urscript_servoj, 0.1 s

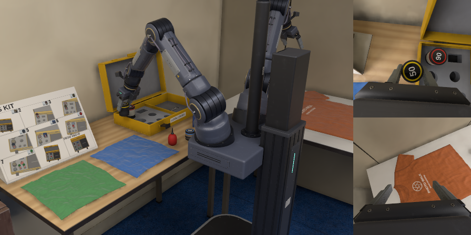R joints 67 -4 -1 87 -36 55 54, 126 -699 375, -20 -54 -82, -94 34 0, 110. L joints -18 46 -13 90 -33 26 36, 609 135 130, 42 1 -91, 2 -100 0, 52. Torso joints 503. Base. Camera -681 1276 778, 59 -71 -38, -77 -64 0
servoj([1.1613, -0.0761, -0.0197, 1.5163, -0.6268, 0.9600, 0.9416]) # right
rq_move(0) # right
servoj([-0.3183, 0.8086, -0.2237, 1.5709, -0.5822, 0.4572, 0.6210]) # left
rq_move(135) # left
set_torso([0.503])
set_base([0.000, 0.000, 0.0000])

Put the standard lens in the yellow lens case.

servoj([1.1616, -0.0756, -0.0203, 1.5161, -0.6256, 0.9596, 0.9407]) # right
servoj([-0.4435, 0.8297, -0.2701, 1.6043, -0.5859, 0.4511, 0.7300]) # left
rq_move(145) # left
